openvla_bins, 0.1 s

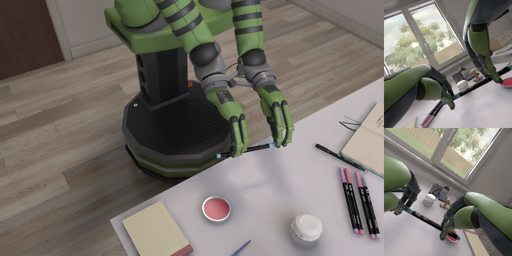R 104 53 812, 12 92 38, 28 34 -90, 9, tips 16 27 146, 24 51 143, 6 51 144. L 222 35 846, 17 98 8, -25 -3 97, 7, tips 15 -33 146, 24 -55 143, 6 -56 144. Camera 713, 0 -71 -71

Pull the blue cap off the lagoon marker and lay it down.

128 128 128 128 128 128 25 128 127 128 128 129 128 128 129 128 128 128 128 128 128 128 0 128 128 128 128 128 128 128 128 128
